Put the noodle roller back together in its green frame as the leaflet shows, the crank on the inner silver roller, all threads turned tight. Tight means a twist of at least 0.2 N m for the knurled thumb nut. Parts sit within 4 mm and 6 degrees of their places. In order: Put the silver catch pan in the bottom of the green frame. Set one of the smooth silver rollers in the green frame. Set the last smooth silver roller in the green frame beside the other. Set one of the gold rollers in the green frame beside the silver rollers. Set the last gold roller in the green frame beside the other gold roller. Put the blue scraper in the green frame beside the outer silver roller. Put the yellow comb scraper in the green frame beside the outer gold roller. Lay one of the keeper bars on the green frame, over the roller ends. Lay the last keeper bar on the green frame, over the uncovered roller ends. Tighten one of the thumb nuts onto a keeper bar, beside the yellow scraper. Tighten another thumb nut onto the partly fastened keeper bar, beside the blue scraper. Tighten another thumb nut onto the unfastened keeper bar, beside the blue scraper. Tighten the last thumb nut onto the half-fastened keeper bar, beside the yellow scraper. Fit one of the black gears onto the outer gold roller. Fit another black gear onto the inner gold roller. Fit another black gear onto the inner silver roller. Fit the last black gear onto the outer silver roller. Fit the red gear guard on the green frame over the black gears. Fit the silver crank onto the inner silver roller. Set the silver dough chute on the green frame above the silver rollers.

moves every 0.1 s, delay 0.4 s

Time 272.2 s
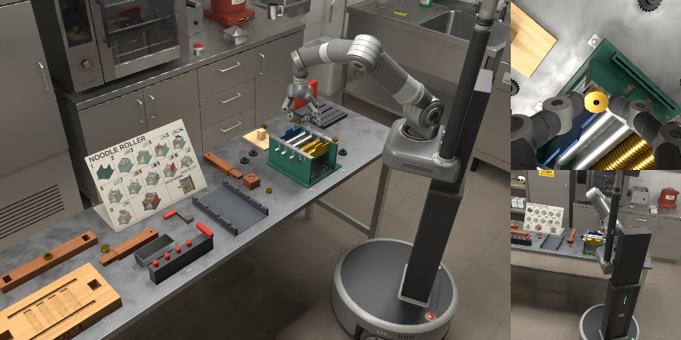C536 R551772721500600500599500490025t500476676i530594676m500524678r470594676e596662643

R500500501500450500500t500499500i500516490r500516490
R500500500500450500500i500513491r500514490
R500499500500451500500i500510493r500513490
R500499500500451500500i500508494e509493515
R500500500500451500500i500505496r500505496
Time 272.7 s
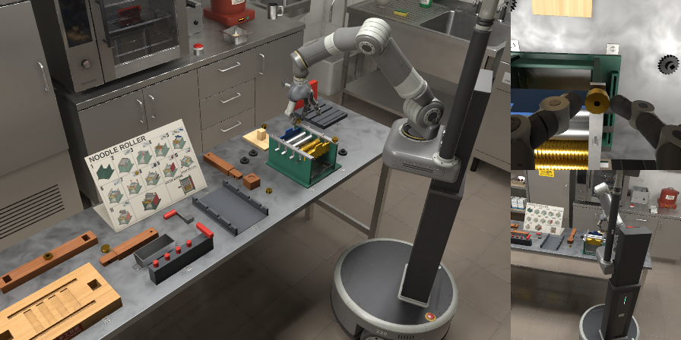C536 R551772722500600500567500575029t500473676i530608669m500525678r470607670e604653655

R500500499500450500500i500503497
R501500500500450500500
R501500501500451500500
R500500500499451500500r500502498
R499499500500450500500
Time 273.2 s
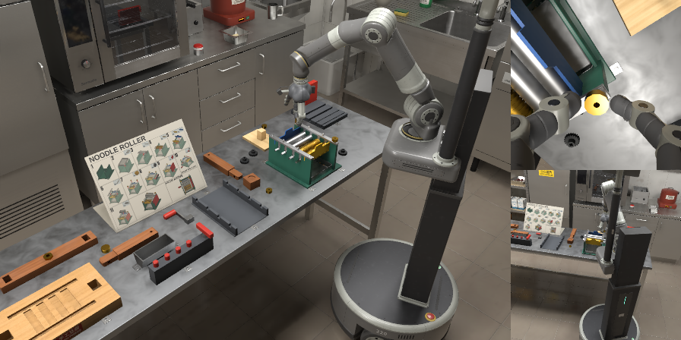C536 R551772722500600501477499597030t500472676i530623659m500526678r470624658e610648665

R500499500500450500500
R501500500500451499500t500504500m500496500r500502498
R500500500500451500500t500506498i500499502m500491497r500501499e504499508
R500500500500454500500t500503500i500501500m500497500r500502498
R500500500500472500500t500506498i500498502m500491497r500501499
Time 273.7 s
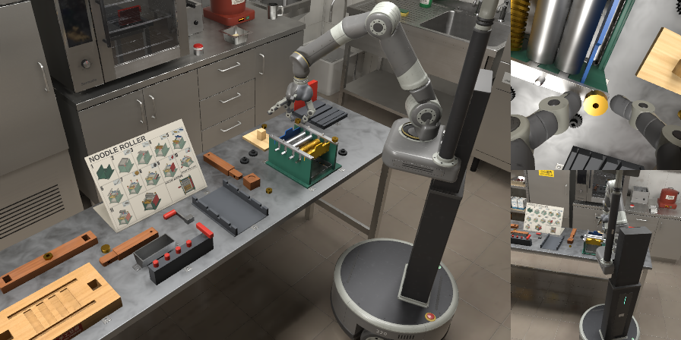C536 R551772722500600500407499537030t500472676i530624657m500526678r470623659e615645673

R500500500500491500500t500512496i500493506m500483494r500498502
R500500500t500515495i500491508m500477491r500494505
Rt500514495i500492506m500480492r500491507
R500500500500504500500t500512496i500494505m500482493r500491506
R500500500500521500500t500511496i500495504m500484494r500494504
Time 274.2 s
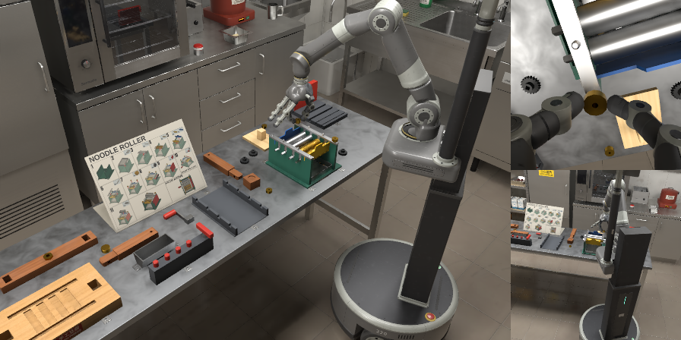C536 R551772722500600500410500457023t500475675i530625657m500522678r470622660e617644678

R500500500500540500500t500510497i500493505m500486495r500498502
R500500500500549500500t500509497i500495503m500487495
R500500500500550500500i500498501m500487496r500502498
R501500500500550500500t500508498i500501499m500488496r500499500
R501500500500550500500r500496502
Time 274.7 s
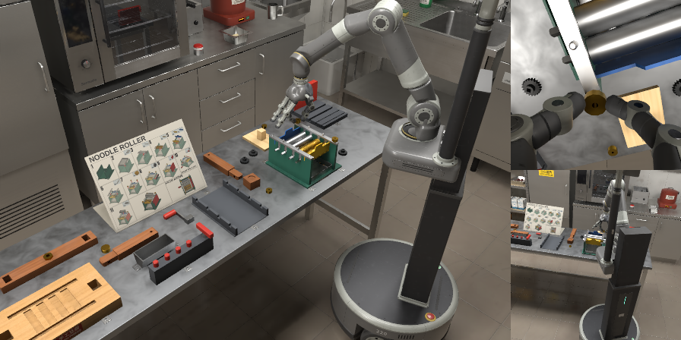C536 R551772722500600500403500477020t500477675i530611668m500520677r470606672e616644676

R501500500500550500500r500494504e491504485
R500500500500550500500t500506498m500489496r500493504
R500500499500550500500m500490497r500495502
R501500499500550500500t500505498m500491497r500499500
R501500499500550500500t500504499m500492498r500498500
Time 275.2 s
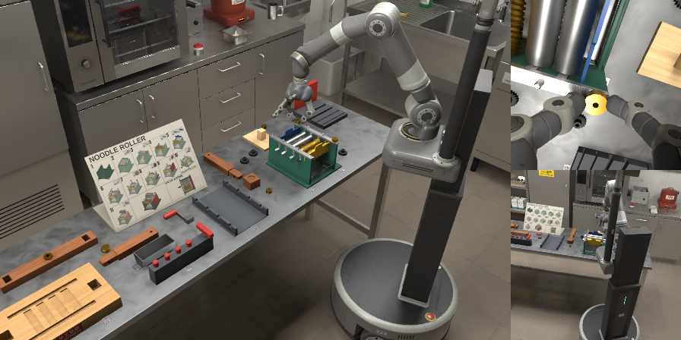C536 R551772722500600500426500567020t500477675i530603673m500521677r470605671e612646669

R501500499500549500500m500493498r500496502
R500500499500549500500t500503499e489510481
R501501499500550500500i500505496r500498501
R500500499500550500500t500503499i500506496m500492497r500501499
R499500499500550500500i500507495r500503498
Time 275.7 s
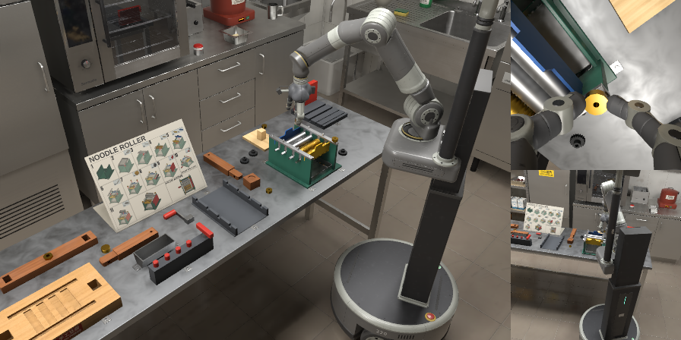C536 R551772722500600500503500600021t500477675i530603673m500521678r470600674e608649663

R499500499500550500500i500508495r500504498
R500501499500550500500t500502499i500505497m500494498r500502499
R500501500501549500500t500501500i500501500m500498500r500499501e483521477
R500500501501543500500t500499500i500496502m500501500r500497501
R500500501500509500500t500498500m500503500
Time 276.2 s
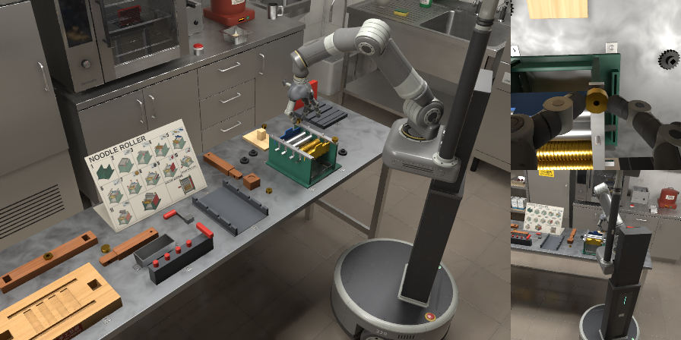C536 R551772722500600500584500555022t500477675i530604673m500522678r470597675e602655652

R500500502500472500500t500497500m500503500
R501500502500455500500
R500500500500452500500t500498500i500507496r500510495
R500500499500453500500t500498500i500513491r500519490
R500499500500453500500i500514490r500517490
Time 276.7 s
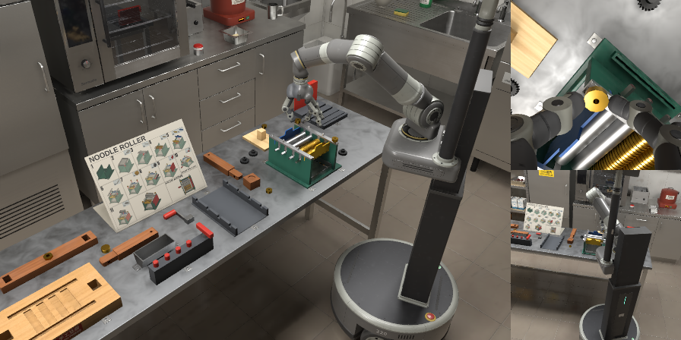C536 R551772721500600500599500489024t500476676i530604673m500523678r470596675e596662643

R500499501500453500500i500507495r500515490
R500500500500457500500r500510492
R501502500500474500500t500499500i500505496r500509493
R502503501500491500500i500506494
Ri500507494r500503497
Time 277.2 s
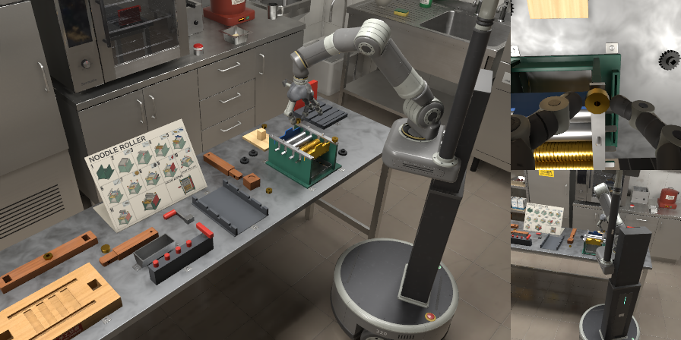C536 R551772722500600500572500570029t500473676i530613667m500525678r470612667e603653654

Rr500501499
Rr500501499
Ri500501499r500504496
Rt500504500m500496500r500503497
Rm500495500
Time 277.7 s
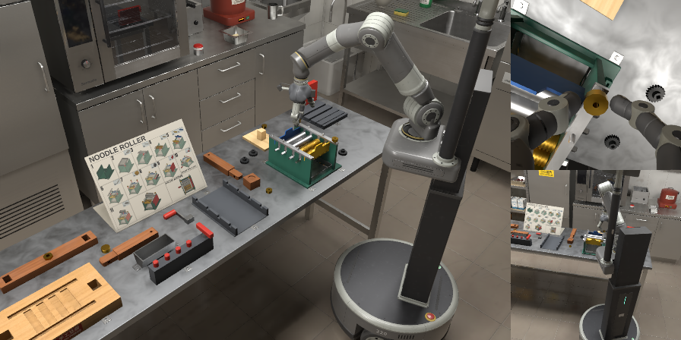C536 R551773722500600500536500593030t500472676i530621660m500525678r470624658e606650659

Rt500505500m500495500
Rt500504500m500499500
Rt500504499i500501499m500493498r500503497
Rt500512496i500498501m500479492r500500499
R500500501t500520492i500495504m500467485r500496503
Rt500522490i500492506m500465482r500494505
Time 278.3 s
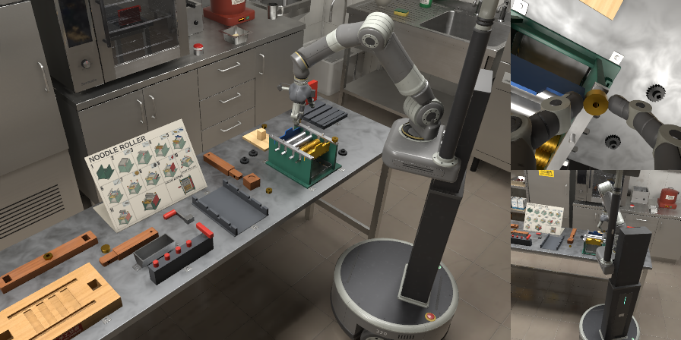C536 R551773722500600500537500593024t500475676i530623659m500523679r470621660e606650659

R499500500500502500500t500524490i500494505m500465483r500494504
R499499500500513500500i500496503r500496503
R499499500500525500500i500498501r500496503
R499499500500531500500i500498501r500494504
R499499501500532500500i500498501r500497502e491509486
R500500501500531500500i500495503
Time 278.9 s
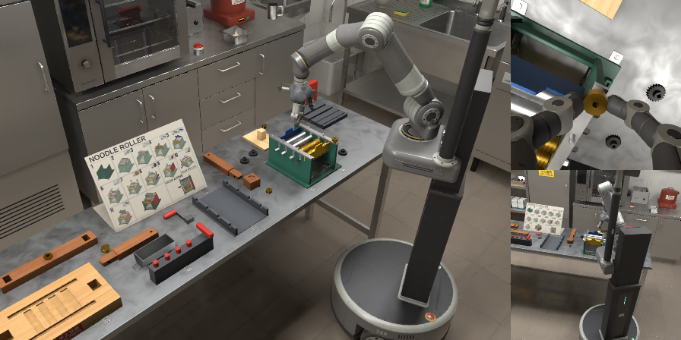C536 R551773722500600500538500592020t500477675i530611668m500520678r470613667e606650659

R500499500500529500500t500517493i500494504m500473488r500499501
R500499500500518500500t500513495i500494504m500479491r500498501
R500500501500506500500t500515494i500496502m500476489r500499500
Rt500518493i500500499m500472487r500501499
Rt500520492i500501499m500468485
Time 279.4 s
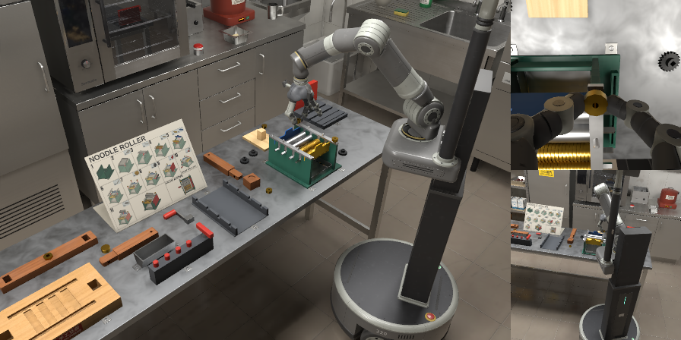C536 R551773722500600500580500560018t500478675i530607670m500519677r470607671e602655653

R500500500500503500500t500522491i500498501m500465483
R501500500500513500500i500495502
R501500500500522500500i500496502m500466483
R500500500500517500500i500497501
Ri500497501
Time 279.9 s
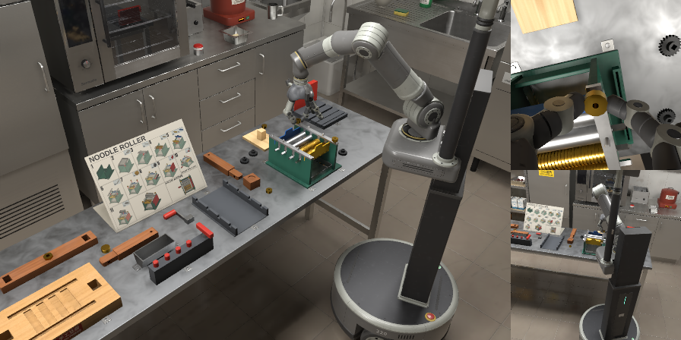C536 R551773722500600500589500546019t500478675i530602673m500520678r470602674e600656651

hold
hold
R500500500500508500500
R500500500500513500500
R500499500500509500500
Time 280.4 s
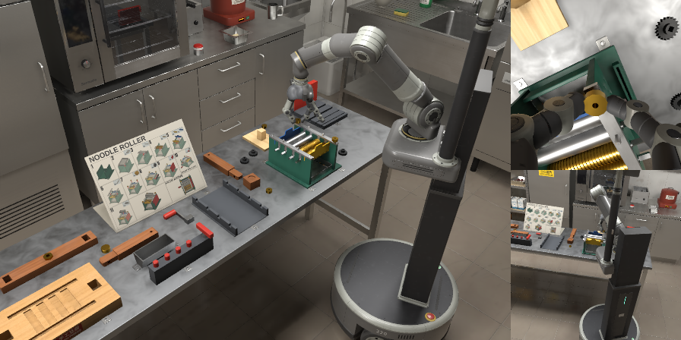C536 R551773722500600500597500526019t500477675i530597675m500519678r470603674e599658649

hold
hold
Rt500517493m500474488r500504497
Rt500506498m500491497r500502499
Rt500499500m500501500r500501500
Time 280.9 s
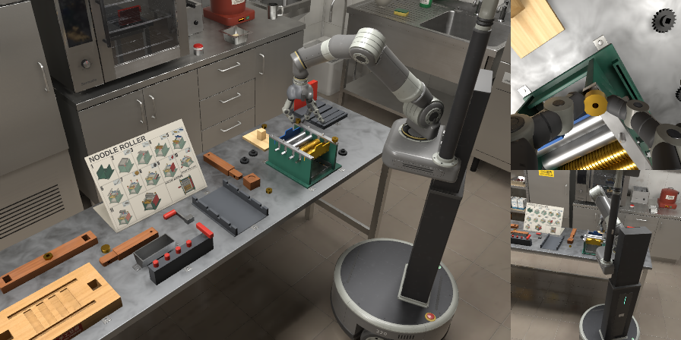C536 R551773722501600500599499515019t500477675i530595676m500519678r470603674e598659647

Rt500498500m500502500
Rt500497500m500503500
Rt500497500r500499500
Rt500497500i500505497m500503500r500504498
Rt500498500i500508496r500506497
Rt500499500i500518490r500514491
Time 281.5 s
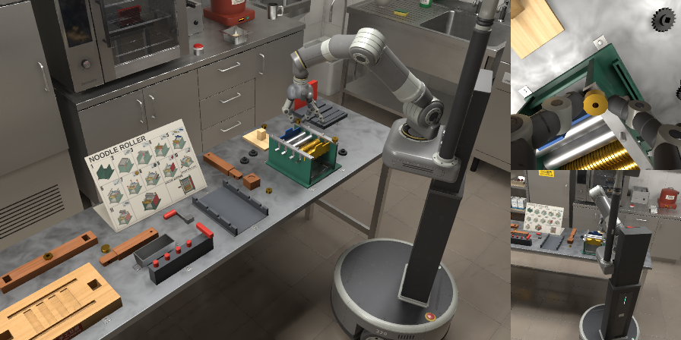C536 R551773722500600500599500514025t500474676i530595676m500523678r470603674e598659647

R500494501i500519488
R500488501500499500500t500496500i500518488m500504500r500507495
R498485504500495501500t500495500i500512491m500506500r500510492
R495486508500489500500i500508494m500505500r500509492
R491492514500482500500t500497500r500508493
R487500517500476500500i500502498
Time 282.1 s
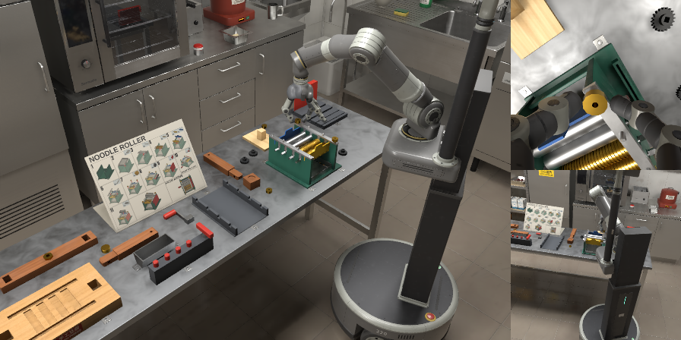C536 R551772722500600500599500514030t500472676i530611668m500525678r470612667e598659647

R485506521500471500500
R484511523500469501500i500501499r500505496
R483515524501468501500i500504496r500505496
R483516523501467501500r500503497
R483516523501467501500i500504497
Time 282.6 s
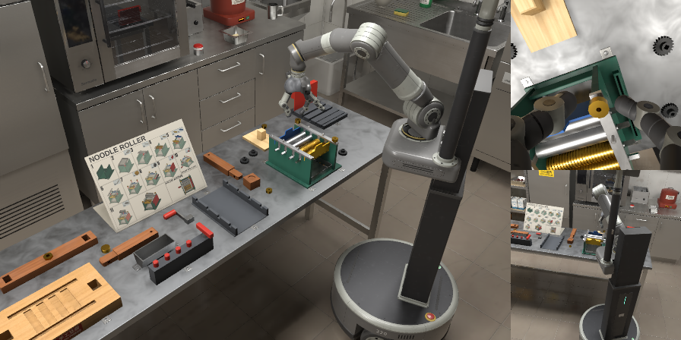C536 R547767727500600500592500540040t500467676i530624658m500531678r470620661e599657654

R484516523501467501500i500504496r500501499
R484517523501468501500i500502498r500503497e490515526
R483517523501468501500e490516526
R483517523501467501500e492517527
R483516524501467501500
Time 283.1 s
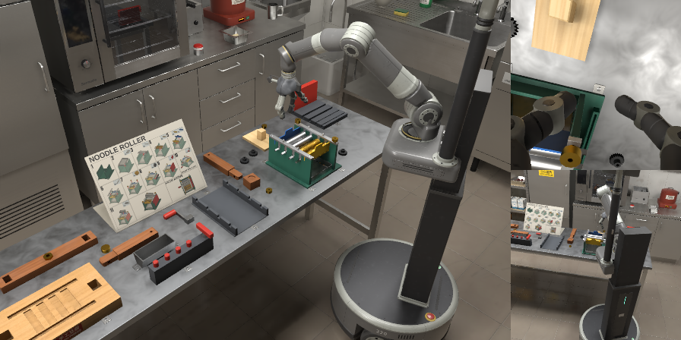C536 R538775740500600501551499586041t500467676i530623659m500531678r470623659e593662670

R484516524501468501500
R484516523501468501500
R483517523501467501500
R483516523502467501500
R484516523502469501500
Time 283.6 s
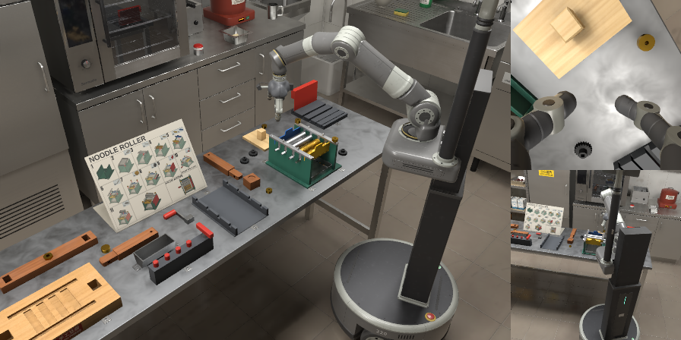C536 R529784753499600501490499600041t500467676i530625657m500531678r470622659e588672685

R485515521501471501500
R487513518501475500500
R490510514501481500500
R494505507501490501500
R498501502501497501500
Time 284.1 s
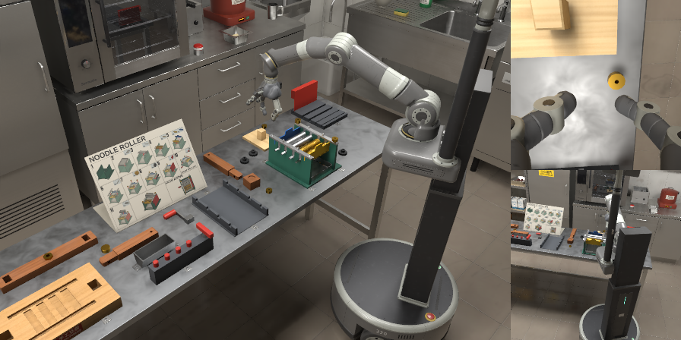C536 R519793765498600502434497575041t500467676i530625657m500531678r470622659e586684700

hold
hold
R500505500500496500500
R501509500500492500500
R501512500500490500500
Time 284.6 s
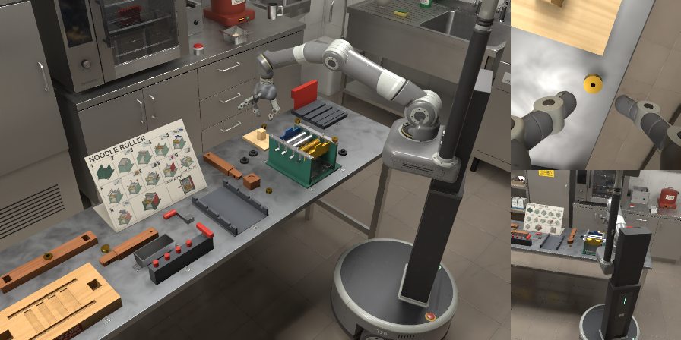C536 R515797772497600502415496552041t500467676i530625657m500531678r470622659e585693707

R500513499500489500500
R500515499500490500500
R500515499500491500500
R501513500500493500500
R501511500500495501500
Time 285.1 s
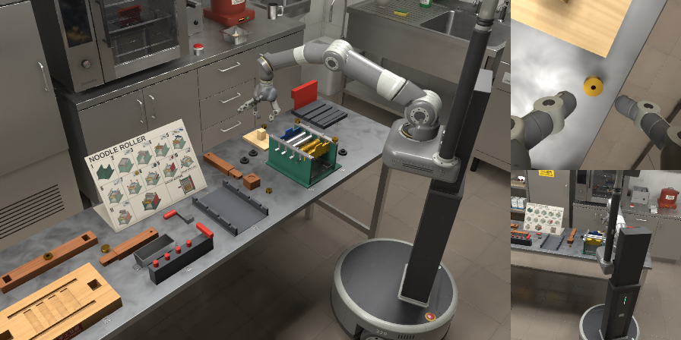C536 R515800772497600502410496544041t500467676i530625657m500531678r470622659e585694708

R500510500
R500508500
R500504500
hold
R500501500t500504500m500496500r500502498
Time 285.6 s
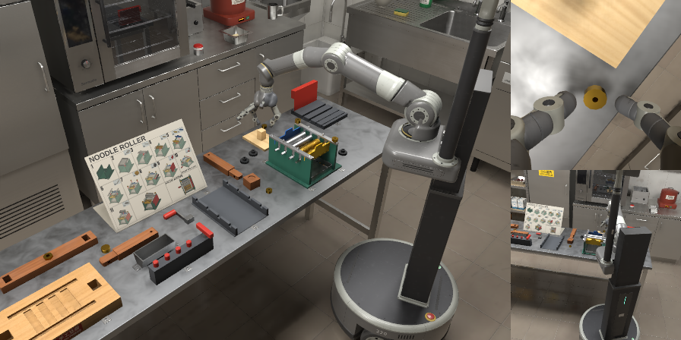C536 R515808771496600501404496529041t500467676i530625657m500531678r470622659e585698711

Rt500512500m500488500
hold
Rt500506499i500498502m500491498r500502498
Rt500513496i500493506m500480492r500499501
Rt500520492m500469485r500496504
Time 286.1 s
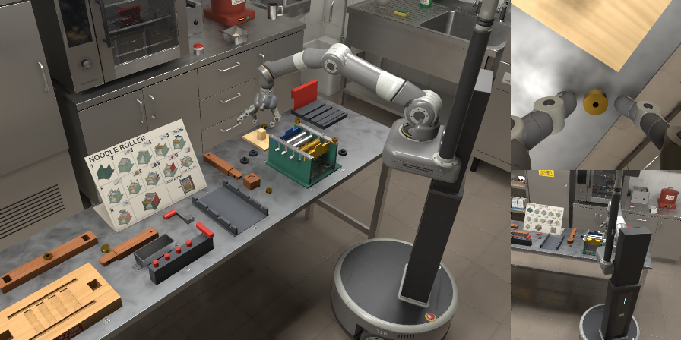C536 R515810771496600501404496529038t500468676i530625657m500529678r470622660e585699711

R500500500t500522491i500492506m500468485r500493506
R500495500t500522491i500492506m500469485r500492506
R499490500t500522491i500492506m500468485r500492506
R500488500i500492505r500493505
R500488500i500492505m500469485
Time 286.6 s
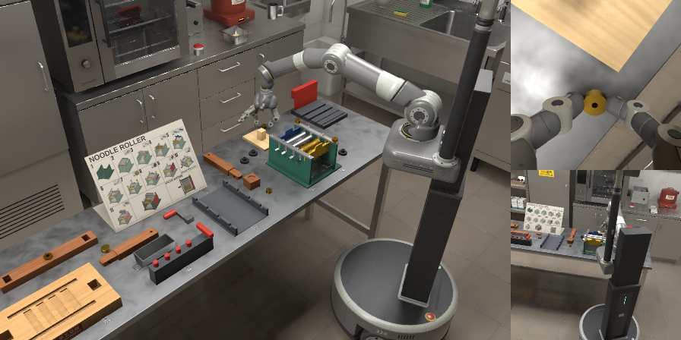C536 R515810771496600501404496529020t500476675i530619662m500519677r470618663e585699711

R500488500i500492505r500498501
R500489500i500492505m500469486
R500493500t500521492i500492504r500499501
R500498500m500470486r500496502
hold
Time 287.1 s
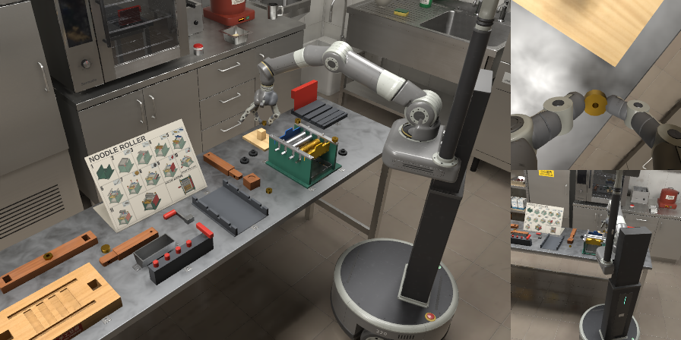C536 R515805771496600501404496529019t500477675i530607670m500519677r470608670e585696710

Rt500519492i500496502m500470486r500498501
R500498498500499500500m500471487r500497502
R501493491500492499500t500518493r500496502
R502486481500483499500r500497501
R502479473501476499500
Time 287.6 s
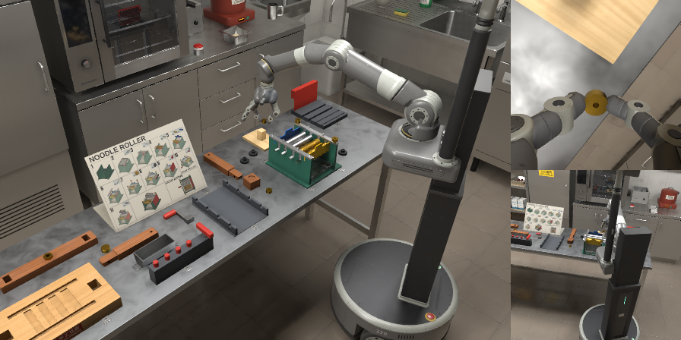C536 R515802771496600501404496529019t500478675i530598675m500520677r470604673e586694710

R503475468501472499500r500498501
R503473464501470499500m500472488r500496502e509467480
R503472462501468499500
R504471462500467498500
R503472462500467498500r500498501
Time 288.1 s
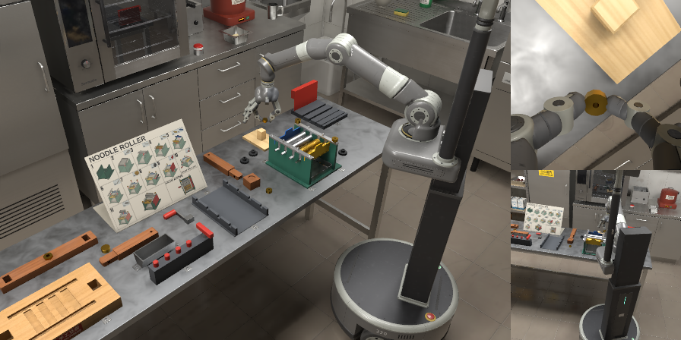C536 R516796762497600501400497501019t500478675i530595677m500520677r470600674e588686706

R503472463500467498500
R503472462500467498500t500517493
R503472462500467499500
R503475462500468499500
R503478462500468498500
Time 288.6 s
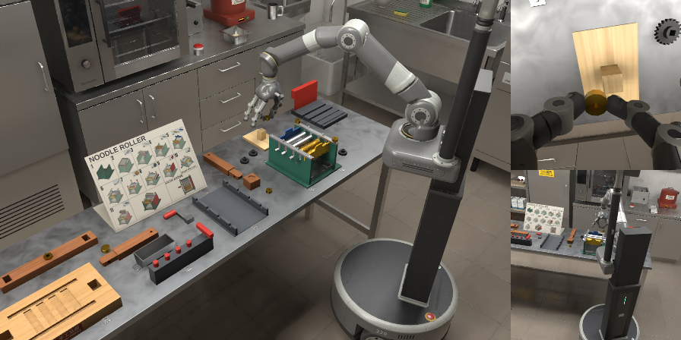C536 R518781741497600501418498442019t500478675i530595677m500520677r470596676e595669697

R503483462500467498500
R503488462500467499500
R504493462499468499500
R503496463499468499500
R502498465500469499500
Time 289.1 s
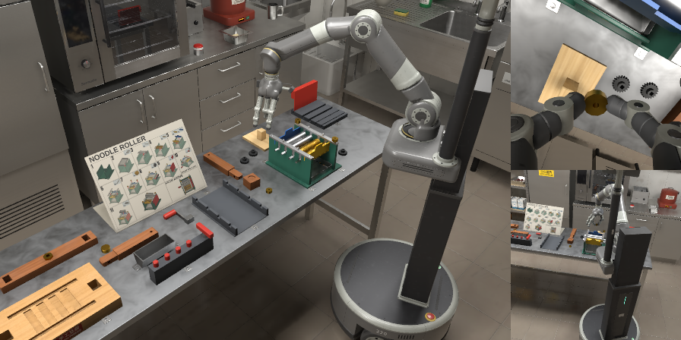C536 R519767720499600501469500405019t500478675i530595677m500520677r470596676e604657689

R503501470500474499500
R503505475499480499500
R501508485499487499500
R500509492500493500500
R500506496500497500500
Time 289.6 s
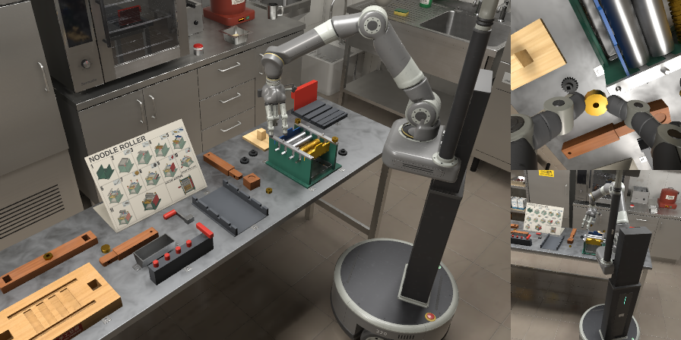C536 R521764700500600500529501404019t500478675i530595677m500520677r470596676e609651685

hold
hold
hold
R501502500
R501504500
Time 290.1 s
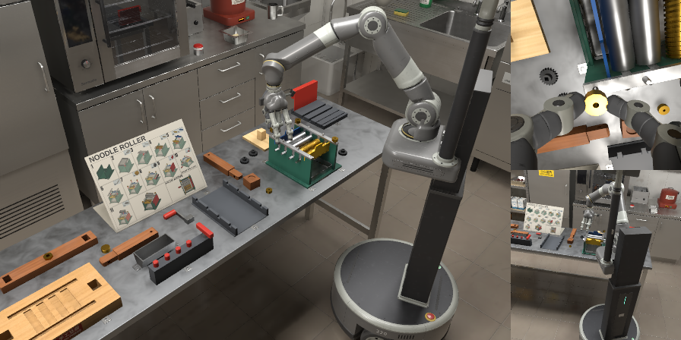C536 R522768694501600500546500411019t500478675i530595677m500520677r470596676e608652684

R500506501
R500506501
R500505500
R500504500
R500503500
R501503500
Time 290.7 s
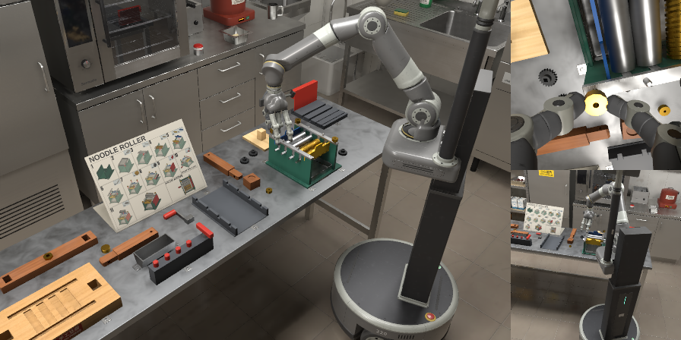C536 R522770694501600500545500411019t500478675i530595677m500520677r470596676e607652685

R501503500
R500503500
Rm500473488r500499500
hold
hold
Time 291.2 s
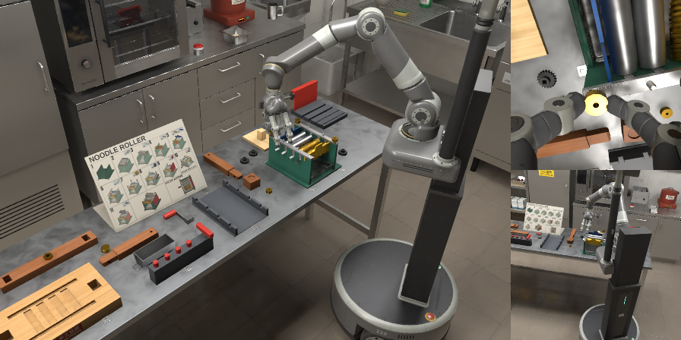C536 R522772694501600500545500411019t500478675i530595677m500520677r470596676e607653685

R500502500500522501500e499498491
R500502500500544501500
R500501500500551500500
R500502500500552499500
R501502500500553499500
R501501500500552500500
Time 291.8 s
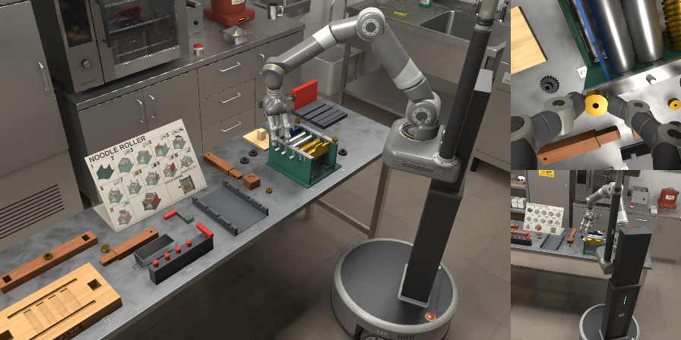C536 R522772694500600500524500403019t500477675i530595677m500520677r470594676e606653684

R501501500501552500500
R501501500501552499500
R500502500500552499500t500518493
R501502500500552500500
R501501500500552500500e496502482
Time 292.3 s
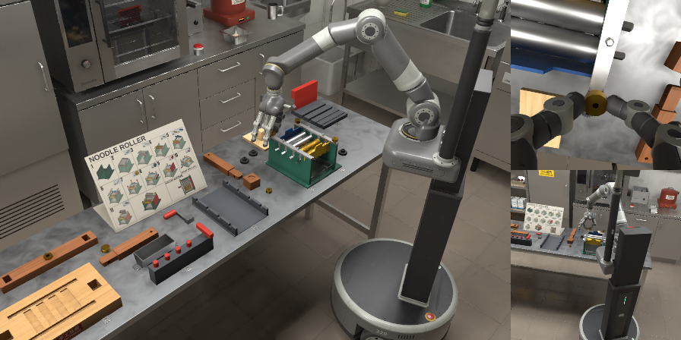C536 R522772694500600499432499426019t500477675i530595677m500520677r470595676e605652677

R501501500500552500500
R501501500500552499500
R501501500500551499500
R500501500500551500500
R501501499500552500500
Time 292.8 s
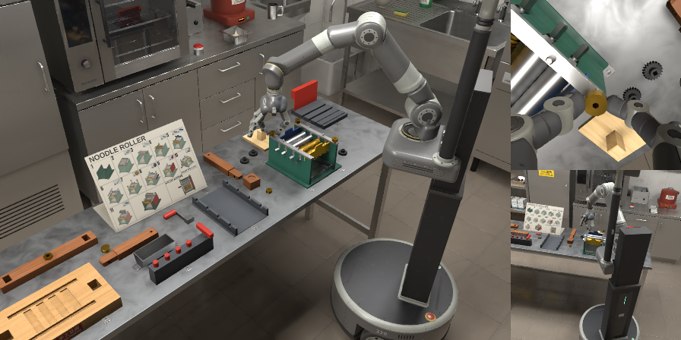C536 R522772694500600500404500527019t500477675i530595677m500520677r470595676e603653666

R501501500500552500500
R500502500500551499500t500514495m500479492
R500501499500551499500t500505499m500493498e493508480
R500501499500544500500t500499500m500501500
R500501500500508500500t500498500m500502500
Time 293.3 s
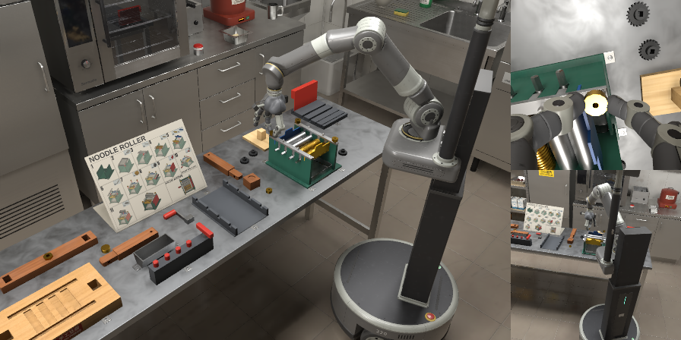C536 R522772694500600500461500592019t500477675i530595677m500520677r470595676e601654660

R500502500500469500500t500497500m500502500
R500501500500450500500
R500499499500447500500t500498500
R500499499500448500500t500499500
R500500500500448500500
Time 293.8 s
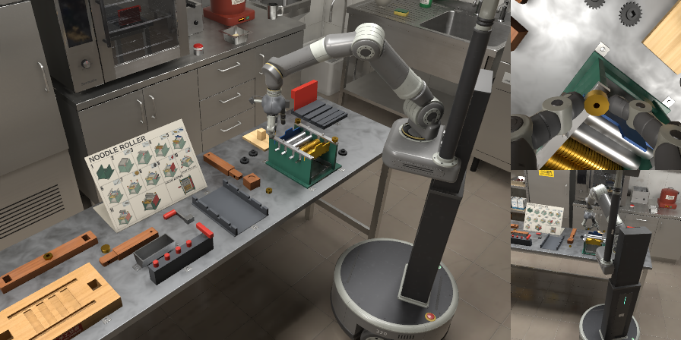C536 R522772694500600500513500599024t500475675i530595677m500523678r470595676e599657653

R500500501499449500500
R501500501499449500500t500501499
R500499501500448500500i500502499m500501500r500502499e503498512
R500499500500449500500t500499500i500516491r500515492
R500500499500449500500i500520488m500502500r500517491
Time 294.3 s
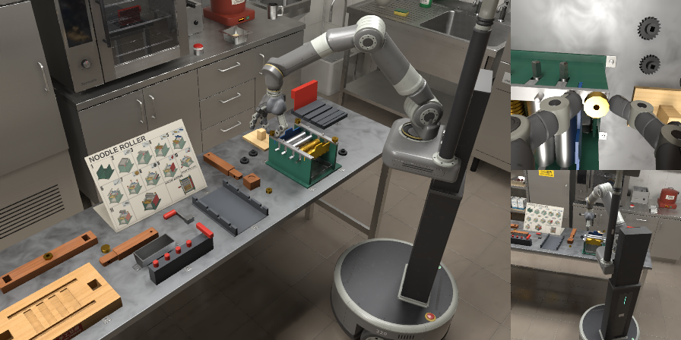C536 R522773694500600500423500564027t500473676i530595677m500524678r470595676e601654662

R501500501500449500500r500516490
R501500501500448500500i500512492r500513491
R500500500500448500500i500509493r500511491
R500500500500449500500i500508494r500510493
R500500500500449500500t500499500i500506495r500507495
